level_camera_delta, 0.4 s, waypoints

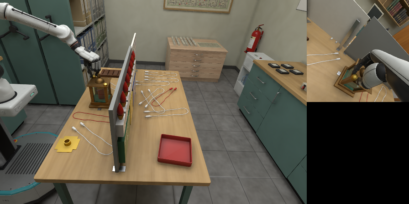R -374 557 1097, 2 100 -9, 100 -1 1, 0, tips 6 53 176, 36 79 178, 9 63 99, -14 58 88, -31 58 80. Base. Camera 753, 3 57 82, 100 -6 0

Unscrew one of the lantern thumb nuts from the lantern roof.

R500503499500500500505t500492501i501507500m500500500r500500500l501500500 B500500500
